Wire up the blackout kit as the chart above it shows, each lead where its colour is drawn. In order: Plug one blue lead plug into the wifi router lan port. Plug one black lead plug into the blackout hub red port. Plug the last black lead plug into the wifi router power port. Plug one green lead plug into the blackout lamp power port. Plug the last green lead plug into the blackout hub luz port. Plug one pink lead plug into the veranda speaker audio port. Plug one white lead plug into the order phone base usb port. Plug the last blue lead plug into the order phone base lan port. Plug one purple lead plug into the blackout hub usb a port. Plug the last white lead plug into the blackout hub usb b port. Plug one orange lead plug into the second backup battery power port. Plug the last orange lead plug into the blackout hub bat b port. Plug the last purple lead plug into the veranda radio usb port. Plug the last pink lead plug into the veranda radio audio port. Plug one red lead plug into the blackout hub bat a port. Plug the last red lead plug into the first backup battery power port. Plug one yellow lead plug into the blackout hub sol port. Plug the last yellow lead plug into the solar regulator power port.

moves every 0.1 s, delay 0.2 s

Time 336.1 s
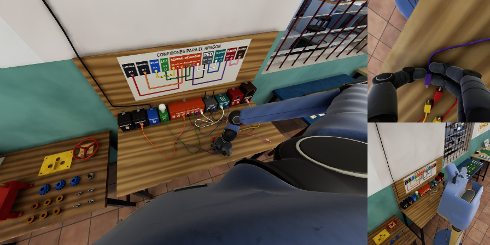C555 R564722342499600500424499565005t500484658i515510659m485513659e662582334 E480554

R503490500503516519500t500509496i500493497m500492497
R502491501504518521500t500510495i500492496
R502492501506519521500i500491496m500491496
R502493501507520521500
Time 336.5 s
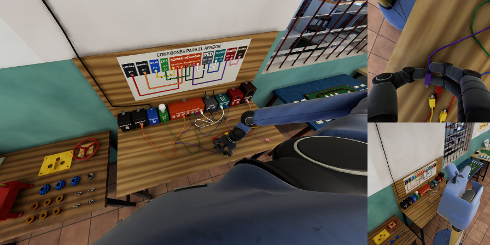C555 R565718342478597505441482578005t500484658i515510660m485513660e674570317 E480554

R502493501508521520500
R502493501509521520500
R502494500510522519500
R502494500511522518500
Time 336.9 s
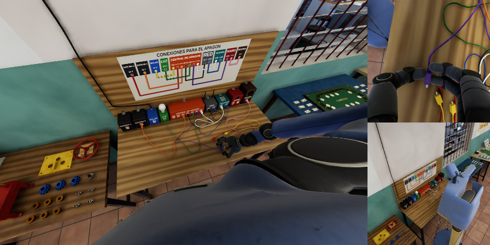C555 R565715344457587524473462589005t500484658i515510660m485513660e679562307 E480554

R502495499511522516500
R501496499511522515500
R501498499512522514500
R501498499512522512500e482557517
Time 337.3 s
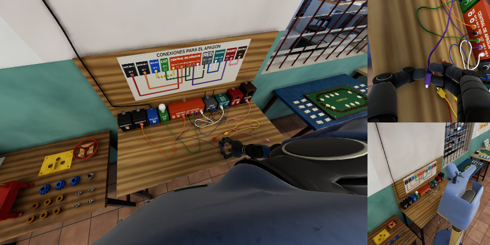C555 R565712345449568553516448584005t500484658i515510660m485513660e678569308 E480554

R500498498511522511500
R499498499511522510500
R499499499511521509500
R498499498509518507500e479560496
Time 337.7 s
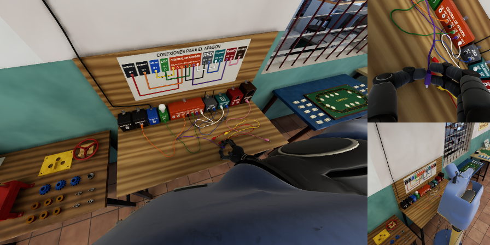C555 R566712346457553573545443568005t500484658i515510660m485513660e671593314 E480554

R498500497507512505500e489542486
R499500498505508503500e499526477
R499499499504506502500i500492496e503518473
R498499499503506502500t500508496i500494497m500493497e504515475
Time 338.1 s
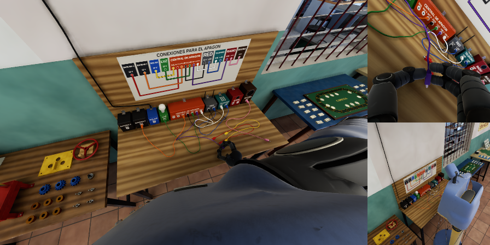C555 R566711346470541586564441550005t500484658i515510660m485513660e666610309 E480554

R499499499503505501500e503514475
R499499499503505501500e503513475
R499499499502505502500e502512475
R500498499502505502500e502511476
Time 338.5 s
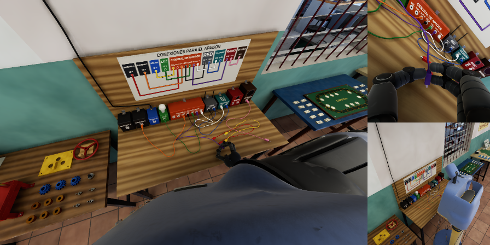C555 R566711346475537590569441543005t500484658i515510660m485513660e667617298 E480554

R499498499503505502500e501512476
R499499499503505502500e499514476
R499499499503505502500e499513477
R498499499503507502500e497518468
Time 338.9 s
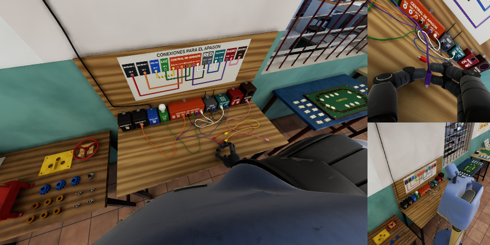C555 R566711347481533592573442536005t500484658i515510660m485513660e667623287 E480554

R498499500504509503500e493525456
R499499499505511504500i500493496m500492496e489530449
R499499499506511504500t500510495i500492496m500491496e485531449
R499499500506511503500t500511494i500491495m500490495e481531450
